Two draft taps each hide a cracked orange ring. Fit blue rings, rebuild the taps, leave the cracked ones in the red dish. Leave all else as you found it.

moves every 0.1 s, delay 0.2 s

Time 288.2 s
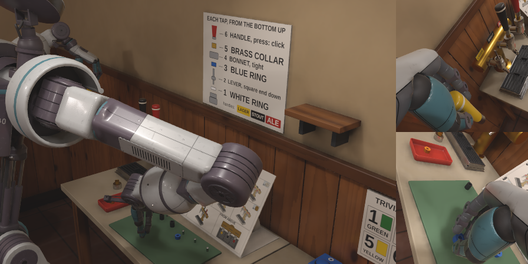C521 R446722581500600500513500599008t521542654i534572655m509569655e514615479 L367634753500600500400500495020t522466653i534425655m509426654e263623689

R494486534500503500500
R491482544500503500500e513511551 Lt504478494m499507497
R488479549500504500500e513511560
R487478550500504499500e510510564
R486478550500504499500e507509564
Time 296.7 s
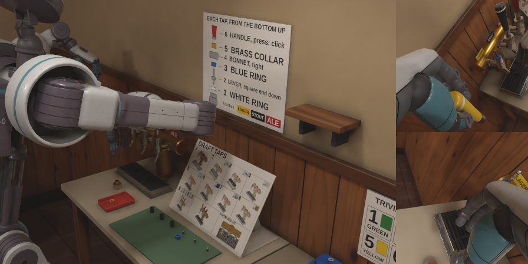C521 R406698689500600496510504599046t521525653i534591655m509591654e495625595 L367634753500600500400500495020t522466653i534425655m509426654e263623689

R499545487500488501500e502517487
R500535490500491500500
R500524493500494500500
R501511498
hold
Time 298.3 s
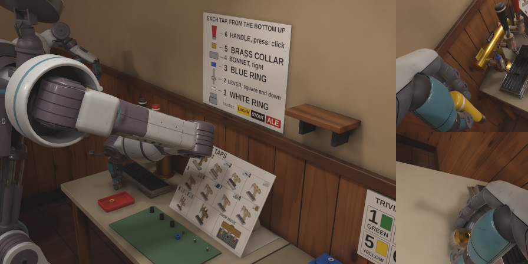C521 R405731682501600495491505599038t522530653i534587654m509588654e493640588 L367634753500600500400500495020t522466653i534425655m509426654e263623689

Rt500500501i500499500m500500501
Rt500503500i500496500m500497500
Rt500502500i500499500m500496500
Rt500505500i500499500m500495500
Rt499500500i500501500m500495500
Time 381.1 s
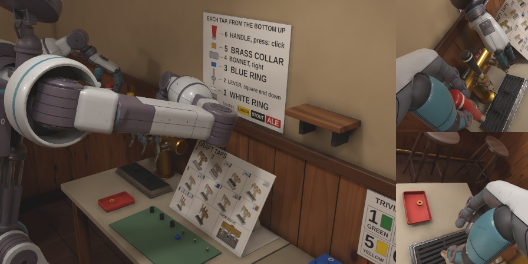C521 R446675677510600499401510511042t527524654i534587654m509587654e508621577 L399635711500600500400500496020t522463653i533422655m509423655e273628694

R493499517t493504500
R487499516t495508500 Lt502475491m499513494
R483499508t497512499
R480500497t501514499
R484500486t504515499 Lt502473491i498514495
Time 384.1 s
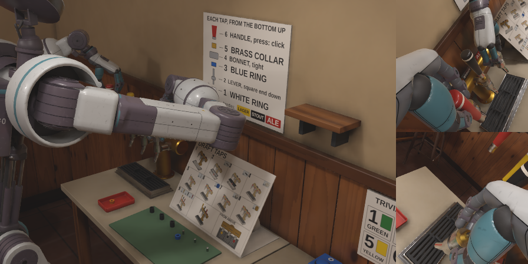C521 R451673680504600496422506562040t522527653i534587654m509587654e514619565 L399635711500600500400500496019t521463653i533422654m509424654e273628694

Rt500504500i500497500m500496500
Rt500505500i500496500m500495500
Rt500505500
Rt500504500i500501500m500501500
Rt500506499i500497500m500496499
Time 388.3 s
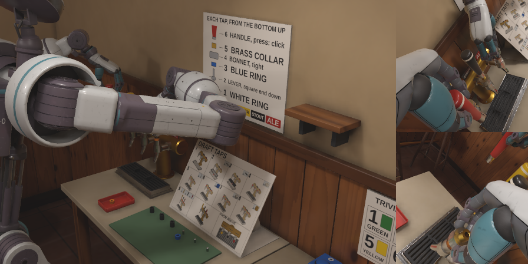C521 R451665680505600497416506554029t522533653i534583654m509582655e514616567 L399635711500600500400500496019t521463653i533422654m509424654e273628694

R497483500
R488491499500502500500e501493503
R477503498500504500500e500498503
R468520498500506501500
R466534499500508501500
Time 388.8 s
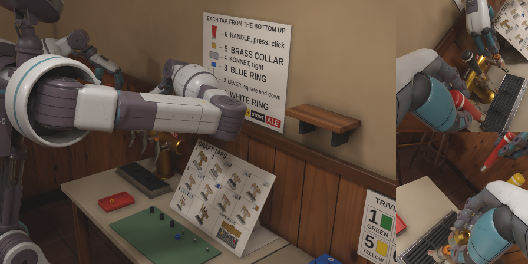C521 R446660680505600497418506556029t522533653i534583654m509582655e514612568 L399635711500600500400500496019t521463653i533422654m509424654e273628694

R468544501500508500500
R471547502500508500500
R473549503501507500500e489525506
R474550503501507500500e488525506
R474549503501507500500e486527506
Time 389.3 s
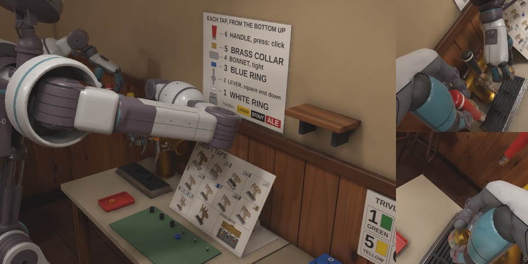C521 R430682680504600496426506567029t522533653i534583654m509582655e509624572 L399635711500600500400500496019t521463653i533422654m509424654e273628694

R472549503501507500500e483531507
R472548504501508500500e481532507
R471548504501508500500e479533507
R471548504501508500500e477534506
R472548503501508500500t500515497i498492498e476535504
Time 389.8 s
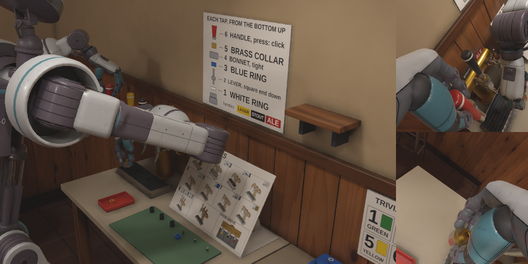C521 R415708682503600495436506577029t522533653i534583654m509582655e500640576 L399635711500600500400500496019t521463653i533422654m509424654e273628694

R479541502501507500500e479530501
R488533501501506500500e484524498
R495523501e490515497
R499516500t500514496m500493497e495509498
R501510500501501500500e497505498
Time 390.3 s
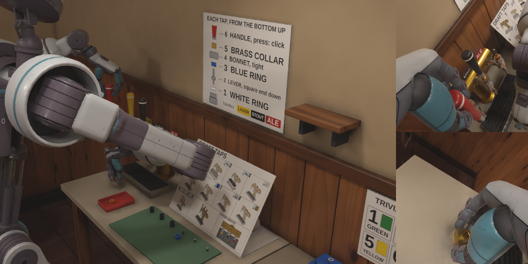C521 R405728683502600495445506583029t522533653i534583654m508582655e490654577 L399635711500600500400500496019t521463653i533422654m509424654e273628694

R500509499i499493498
R500505500
Rt500511498i499494499m500494499
R501501500500499499500t500504500i500498500m500498500
Rt501500500i500501500m500501500
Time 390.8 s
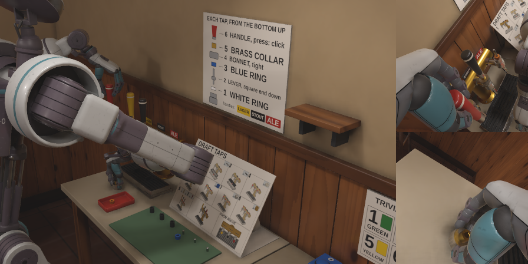C521 R405731683502600496446505584029t522533653i534583654m508582654e489655576 L399635711500600500400500496019t521463653i533422654m509424654e273628694

Rt500499500i500501500
Ri500501500m500501500 Lt503472490i498515494m499513495
Rt500499500i500501500m500501500
R500500500t500497500i500503500m500504500
Rt499494500i499506500m500508500
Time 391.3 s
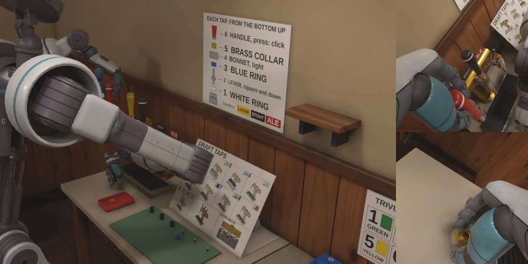C521 R405731683503600496445505583033t522531653i534585655m508584655e489655576 L399635711500600500400500496019t521463653i534422654m508424654e273628694

Rt499496500i499506500 Lt503471490i497516495
Ri500503500m500503500
R500499500
R500497500
R500493500
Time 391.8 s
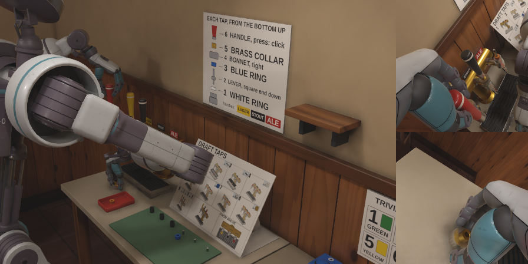C521 R405731683503600496445505583044t521526653i534591655m509591655e489655577 L399635711500600500400500496019t521463653i533422654m508424654e273628694

R500488500
R500482500
R500477500 Lt502472491
R500474500t500503500i500498500m501498500
R502471499500503501500t500506500i500495500m501495500
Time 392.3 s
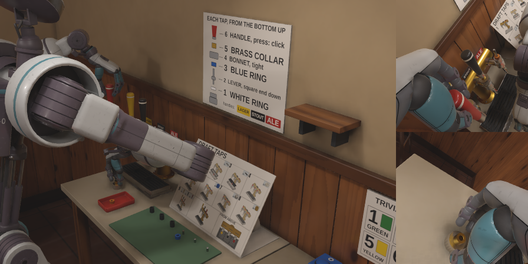C521 R405723683503600496445505583044t521526653i534590655m508590655e491652577 L399635711500600500400500496019t521463653i533422654m508424654e273628694

R506467498500507501500i500495500e510489497
R515462494500512501500t500505500i500495500m500495500e514488490
R524457492501516500500t500501500i500499500m500499500e517488484 Lt503473491i498515495m500512495
R531456490501517500500t500504499i499498499m500498499e518488479
R533457489501517501500t500501500i500498500m500498500e518488479
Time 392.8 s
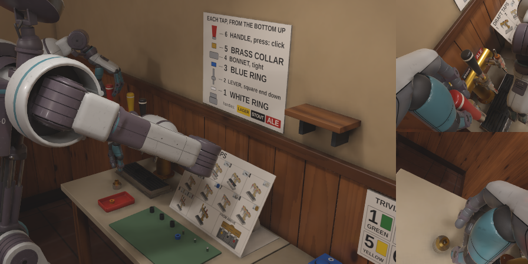C521 R411704681502600497460504591032t521532653i534584655m509584655e498647573 L399635711500600500400500496019t521463653i533422654m508424655e273628694

R533457490501517500500t500501500i500499500m500499500e517486481
R531458491501517500500t500504499i500498500m500498500e515485485
R529454494501517500500t499500500i500499500m500499500e513482490 Lt502474491
R528453496501517500500t500501500e512481495
R527453499501517499500t500504499i500498499m500498499e510481499
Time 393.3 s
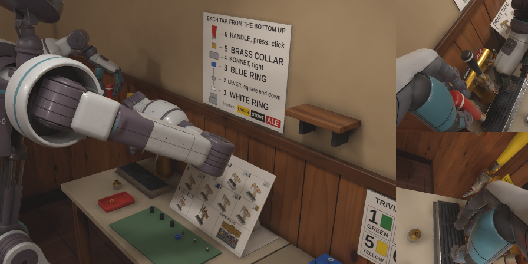C521 R428681676499600499490501600026t521536653i534582654m509582654e506639563 L399635711500600500400500496019t521463653i534422654m508424655e273628694

R527455501501517499500t500499500i500499500m499500500e508481502
R529461505502516499500e507482502
R531473507502515499500t500497501i500501501m500501501
R530491507502512499500
R525505506502510499500
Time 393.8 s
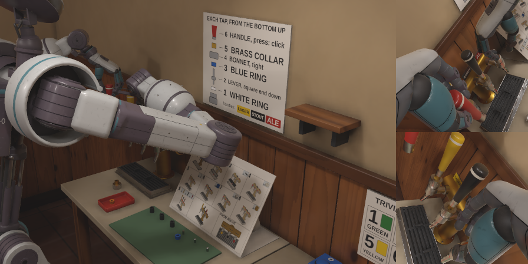C521 R445659678500600503523497597027t521534653i534582655m509582654e511630563 L399635711500600500400500496019t521463653i534422654m508424655e273628694

R515514503501506499500
R505518501501503499500
R500522500
R499524500e498509495
R500522500
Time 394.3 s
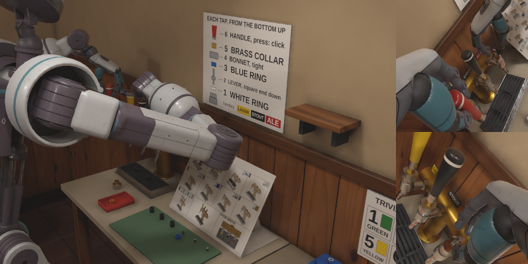C521 R451667680501600505530495595028t521534653i534582655m509582655e510635560 L399635711500600500400500496019t521463653i534422654m508424655e273628694

R501519500
R500511500
R500504500
hold
Rt500502500i500498500m500498500
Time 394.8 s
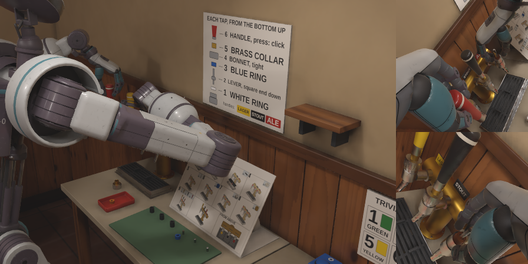C521 R451674680502600505530495595028t521534653i534582655m509582655e509638558 L399635711500600500400500496019t521463653i534422654m508424655e273628694

Rt500505500i500494500m500495500
Rm500494500
Rt500505500i500494500m500494500
Rt500504500i500494500m500494500
Rt500504500i500499500m500497500
Rt500502499i500498499m500498499
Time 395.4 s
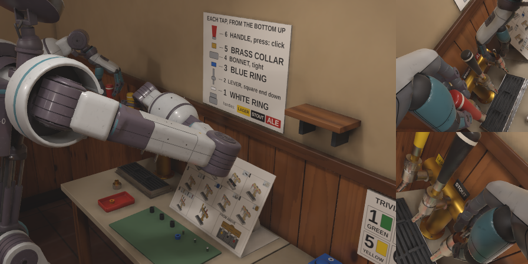C521 R451674680502600505530494595017t521539653i534576655m509576655e509638558 L399635711500600500400500496019t521463653i534422654m508424655e273628694

Rt501505498i499497498m500496497
Rt501509497i499494498m499494497
hold
hold
Rm500493497
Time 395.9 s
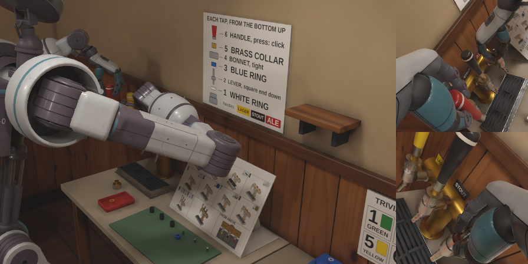C521 R451674680502600505530494595012t521542652i534573654m509576655e509638558 L399635711500600500400500496019t521463653i534422654m508424655e273628694

hold
hold
R499499499
R499496499
R499488499 Lt503474491
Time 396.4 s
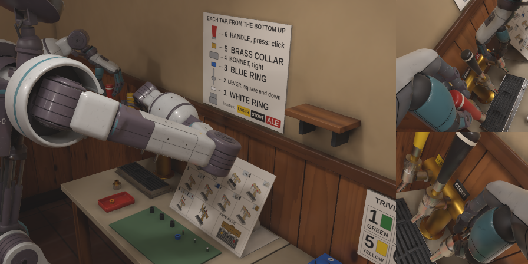C521 R451674680502600505530495595011t521543652i534573654m509576655e509638558 L399635711500600500400500496019t521463653i534422654m508424655e273628694

R499481499
R500477500t501505499m500497499
R500478500t501504499m500499500
R500480500
R500483500e504488505
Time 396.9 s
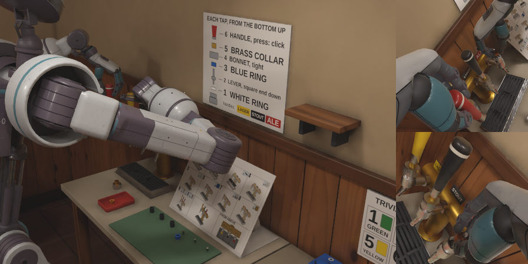C521 R451666680502600506530494595010t521543652i534573654m509573654e510634560 L399635711500600500400500496019t521463653i534422654m508424655e273628694

R501489501e503491504
R500496500
hold
hold
R495499493500501500500
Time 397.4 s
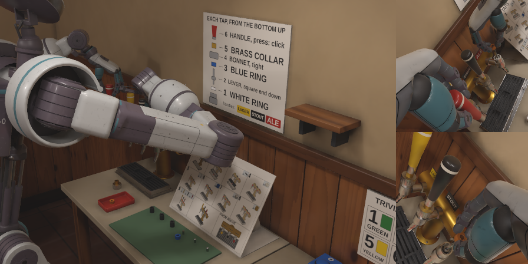C521 R451661680502600505530495595010t521543652i534573654m509573654e511631561 L399635711500600500400500496019t521463653i534422654m508424655e273628694

R489500485500502500500
R481507477500503500500
R474516472499503500500
R472526473499502500500e493518493
R473534477500502500500t501507498i499495498m500498499e492521493
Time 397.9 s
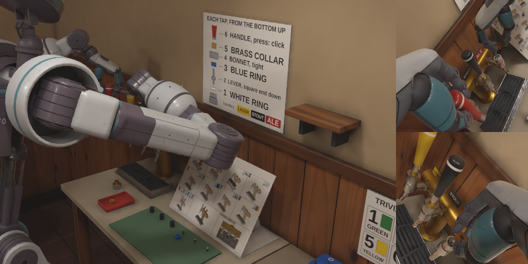C521 R445662672502600505533494594010t521543652i534573654m509573654e510635559 L399635711500600500400500496019t521463653i534422654m508424655e273628694

R476540482500502500500t501508498m500497499e490524493
R478545484t501505499i499496499m500499500e488527493
R480543486499501500500e487526492
R479545486e486526491
R479545486500501500500e486525490
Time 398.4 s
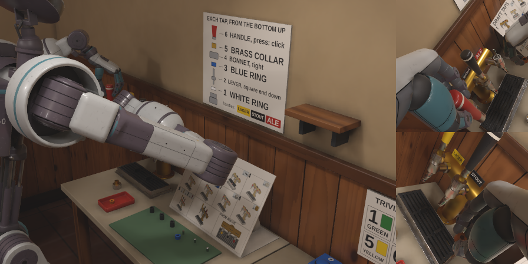C521 R432682661502600505536495593010t521543653i534573654m509573654e505648555 L399635711500600500400500496019t521463653i534422654m508424655e273628694

R480545485e486525488
R480544484e485525488
R480542485500501500500e485523488
R480541485e485522489
R481538486e486520490
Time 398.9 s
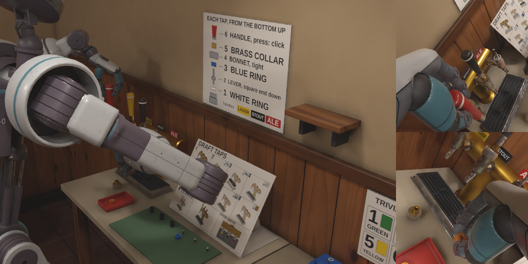C521 R421706653502600504537495593010t521543653i533573654m509573654e497661549 L399635711500600500400500496019t521463653i534422654m508424655e273628694

R484531489e489516492
R490519494e492510495
R495510497e496504497
hold
hold
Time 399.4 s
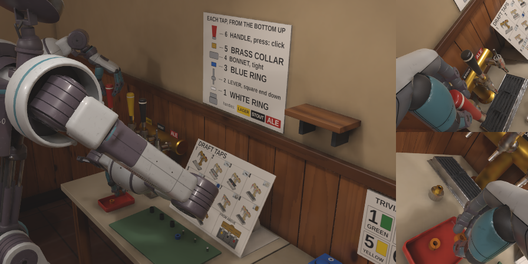C521 R414721647502600504538495592010t521543653i533573654m509573654e491668545 L399635711500600500400500496019t521463653i534422654m508424655e273628694

hold
R499505499
R498509499
R498512499
R500513499
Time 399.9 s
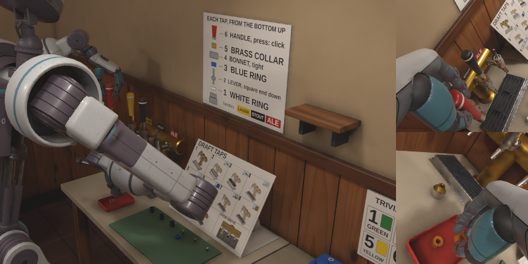C521 R413723647502600504538495592010t521543653i533573654m509573654e491669545 L399635711500600500400500496019t521463653i534422654m508424655e273628694

R500514499
R500512500t501504499i500497499e499502498
R500507500t500501500i500499500m500499500
Rt500499500i500501500m500501500
hold
